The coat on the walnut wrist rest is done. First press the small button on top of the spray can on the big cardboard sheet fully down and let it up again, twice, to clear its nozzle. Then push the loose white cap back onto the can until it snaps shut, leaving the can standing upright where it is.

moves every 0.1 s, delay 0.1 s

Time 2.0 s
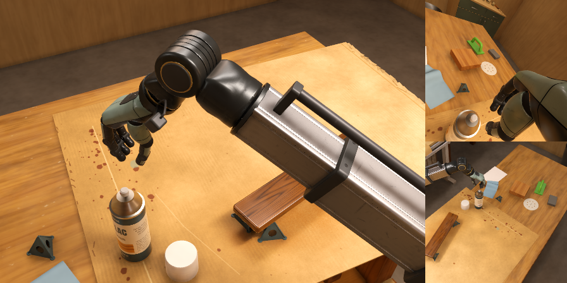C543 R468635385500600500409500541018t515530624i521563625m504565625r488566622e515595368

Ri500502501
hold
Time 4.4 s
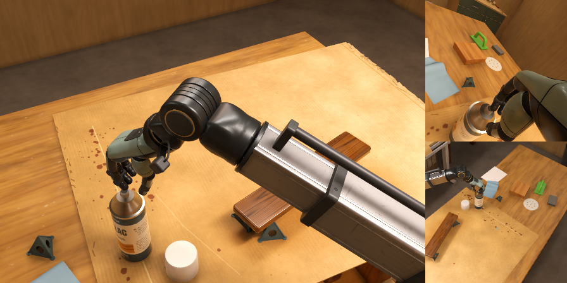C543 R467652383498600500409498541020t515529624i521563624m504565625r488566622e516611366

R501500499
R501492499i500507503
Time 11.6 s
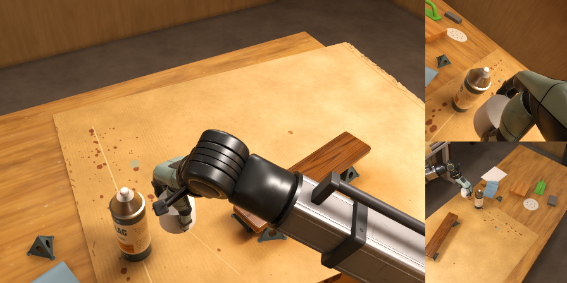C543 R486654373500600500444500583056t516513624i522583626m504584625r487577622e526615345

R479463508500479500500
R468474512500479500500
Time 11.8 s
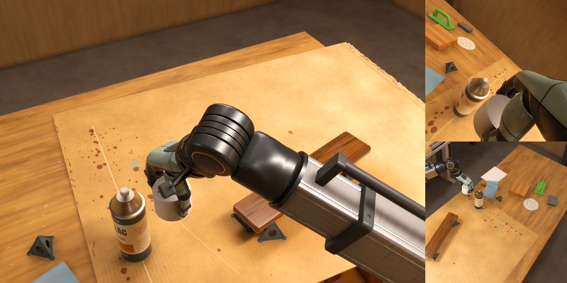C543 R484647374500600500434500575056t516513624i522583626m504584625r487577622e527608348

R461485514500479500500
R458494516500479500500
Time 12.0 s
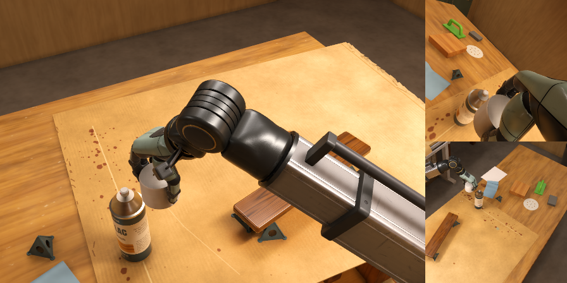C543 R478642376500600500424500565056t516513624i522583626m504584625r487577622e524603352

R458500515500480501500
R466506513500483501500
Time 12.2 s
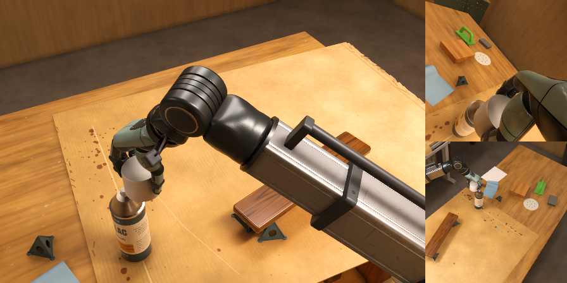C543 R471642379501600500416501555056t516513624i522583626m504584625r487577622e518602357

R476511508500487501500
R488510504500492500500
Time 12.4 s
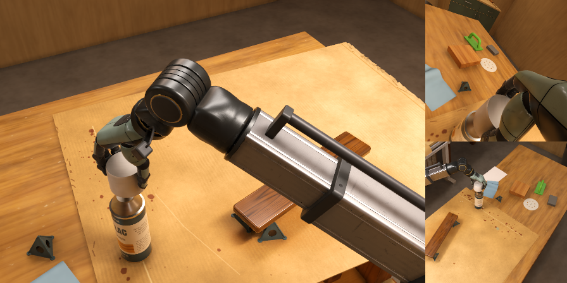C543 R465643381500600500411500546056t516513624i522583626m504584625r487577622e512602362

Rt502546484
hold
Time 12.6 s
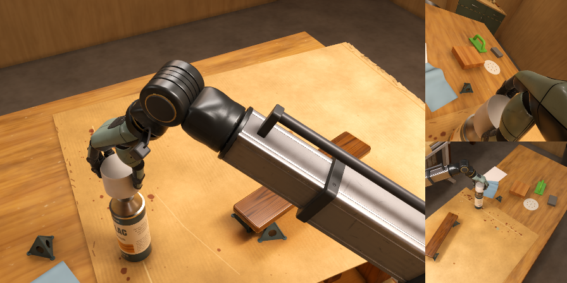C543 R463645382500600500409500541056t516513624i522583626m504584625r487577622e510604365

hold
R500513499
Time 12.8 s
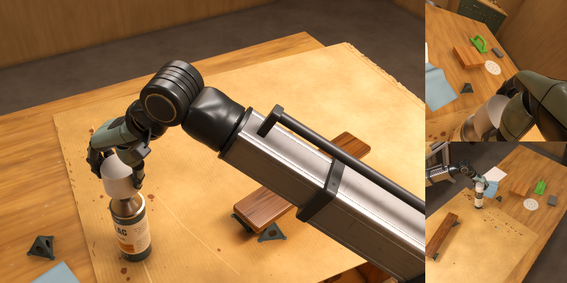C543 R463645382500600500409500541056t516513624i522583626m504584625r487577622e510604365

R500524499
R500529499
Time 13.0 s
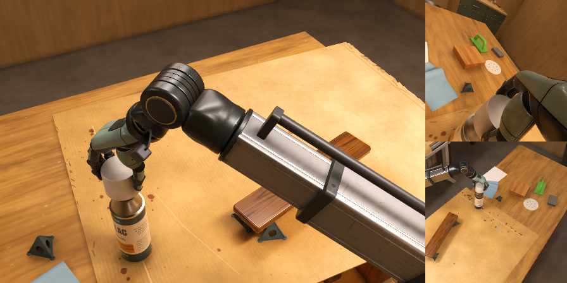C543 R463647382500600500409500541056t516513624i522583626m504584625r487577622e510605365

R500524499
R500518499
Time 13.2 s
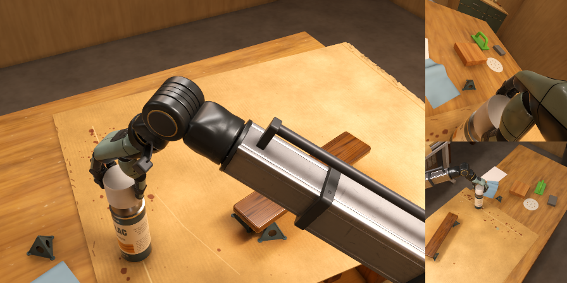C543 R463653382500600500409500541056t516513624i522583626m504584625r487577622e511610365

R500512499
R500510499
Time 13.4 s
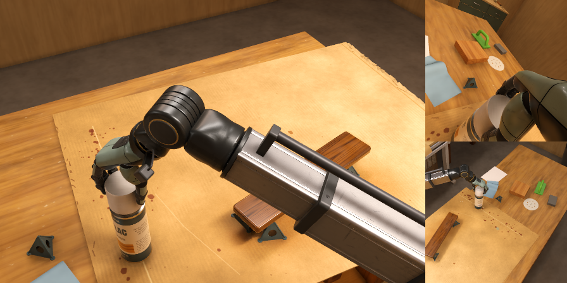C543 R463656382500600500409500541056t516513624i522583626m504584625r487577622e511613365

R500509499
R499510500
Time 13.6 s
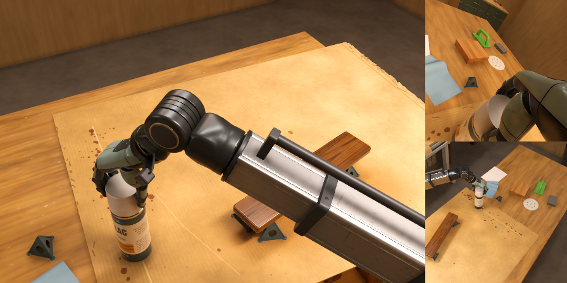C543 R463657382500600500409500541056t516512624i522583626m504584625r487577622e511614364

R499512500
R499512500t504547485i498472494m501484497r500494499
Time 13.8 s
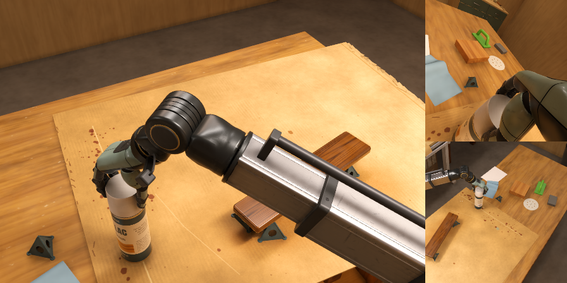C543 R463657382500600500409500541056t516512624i522582626m504584625r487577621e511615364

hold
hold
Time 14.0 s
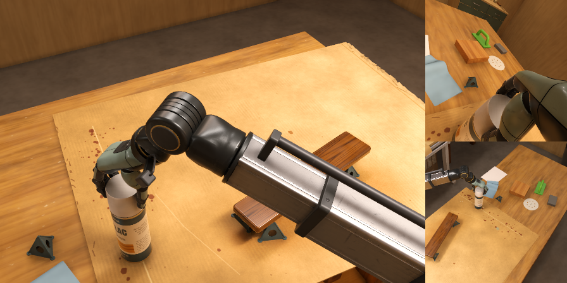C543 R463657382500600501409499541056t516512624i521582625m504584625r487576621e511615364

R499507500t501525496i500486499m500492499r501497500
R499503500t500500499i501500500m500499500r501500500
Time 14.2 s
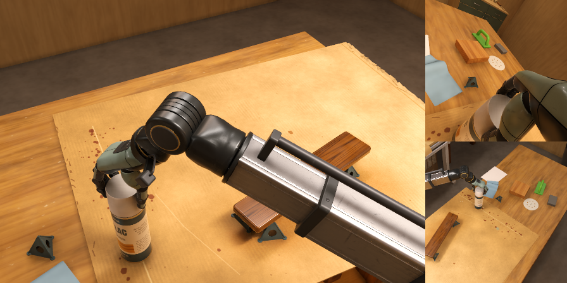C543 R463657382500600501409499541056t516512624i521582625m504584625r487576621e511615364

R500501500t500499500m500501500r500501500
R500500500i500501500r500501500
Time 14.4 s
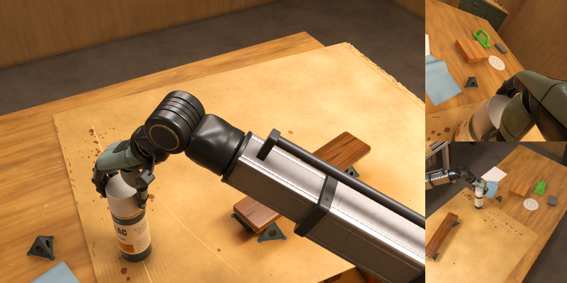C543 R463657382500600500409500541060t516509624i522584625m503585625r487577621e511615364

R500499500t500501500m500501500r500502500
R500496500t500501500i499501500m500501500
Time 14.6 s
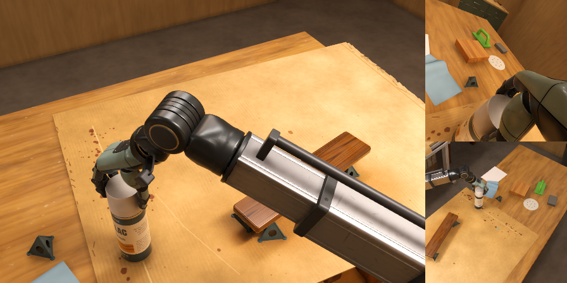C543 R463657382500600500409500541061t516509624i522584625m504585625r487578621e511615364

R500490500t500497500i499505500m500505500r500505500
R500480499t499492500i499509500m500508500r500510500
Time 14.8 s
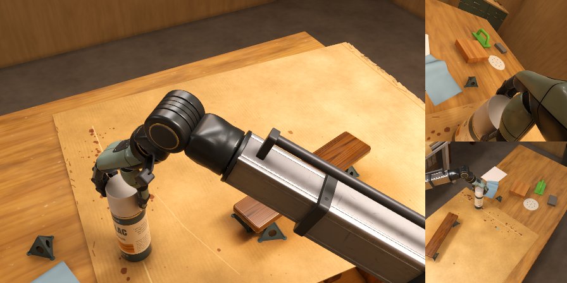C543 R463657382500600500409500541061t516509624i522585625m503586625r487579621e511615365

R500465499t499489500i499511500m500510500r500513500
R499453499t499490500i500510500m501510500r500513500
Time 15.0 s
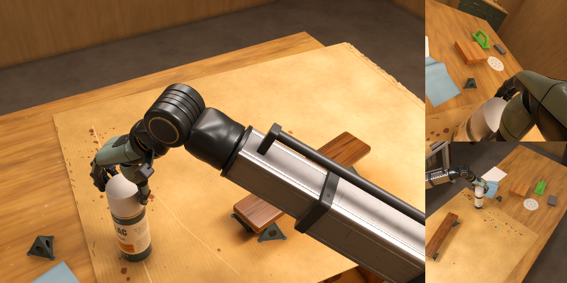C543 R463653382500600500409500541072t516504624i521591626m503592625r487585622e511612365

R499448500t500492500m501511500r500512500
R499451500t500493500i500508499m500510500r500510500
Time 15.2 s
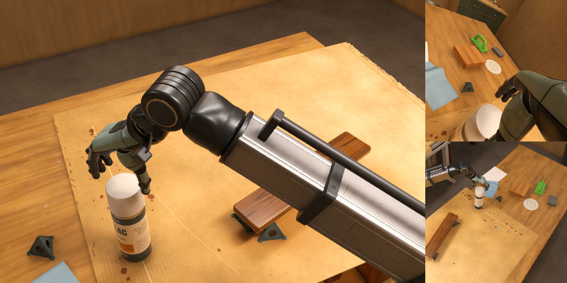C543 R463644382500600500409500541085t515498624i521598626m504598625r487594622e511605365

R500467499i500505499m500505500
R500484499i500502500m500501500
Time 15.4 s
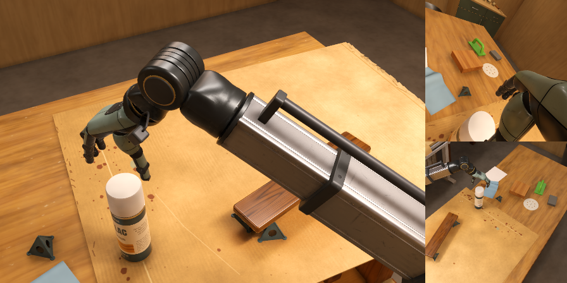C543 R463636382500600500409500541096t515493624i521603625m504605625r487600622e510597365

Rm500498500
Ri500498501m500498500
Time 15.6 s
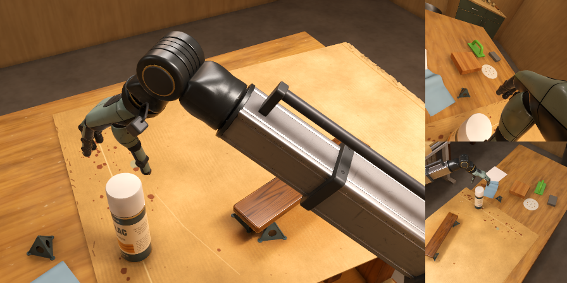C543 R463633382500600500409500541096t515492624i521604625m504605625r487602622e510594365

Rm500497500
hold
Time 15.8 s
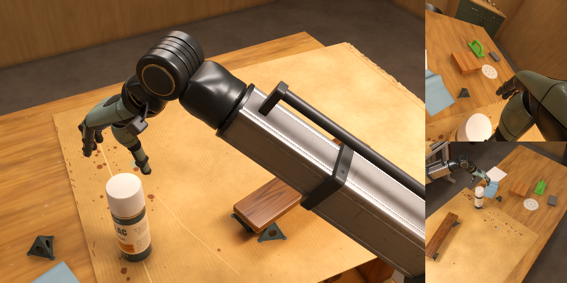C543 R463633382500600500409500541096t515492624i521602625m504603625r487602622e510594365

Ri500499500
hold
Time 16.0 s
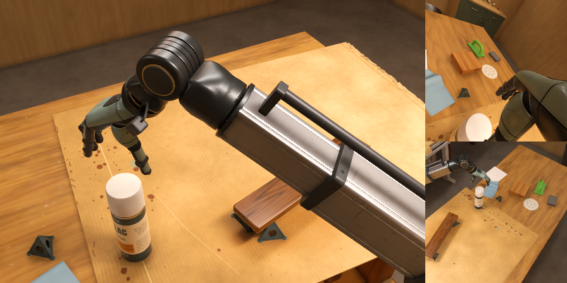C543 R463633382500600500409500541095t515492624i521602626m504602625r487602622e510594365

hold
hold
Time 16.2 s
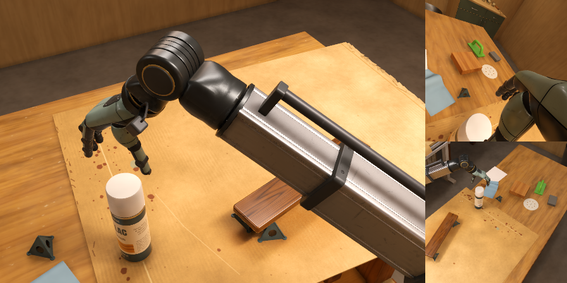C543 R463633382500600500409500541094t515492624i521601626m504602625r487602622e510594365

hold
hold
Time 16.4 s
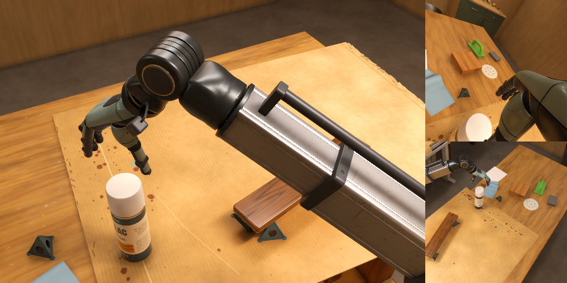C543 R463633382500600500409500541095t515492624i521601625m504602625r487602622e510594365

hold
hold
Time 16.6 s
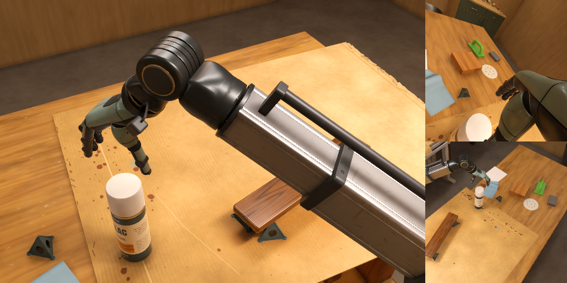C543 R463633382500600500409500541095t515492624i521601625m504602625r487602622e510594365

hold
hold
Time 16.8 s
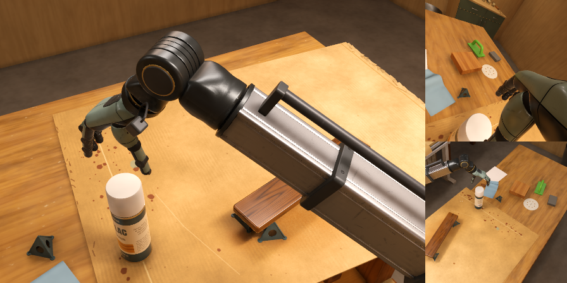C543 R463633382500600500409500541095t515492624i521601625m504602625r487602622e510594365

hold
hold
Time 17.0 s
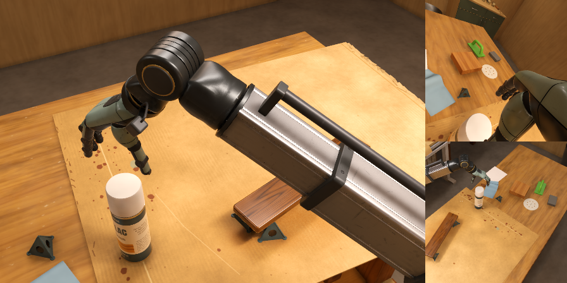C543 R463633382500600500409500541095t515492624i521601625m504602625r487602622e510594365

done
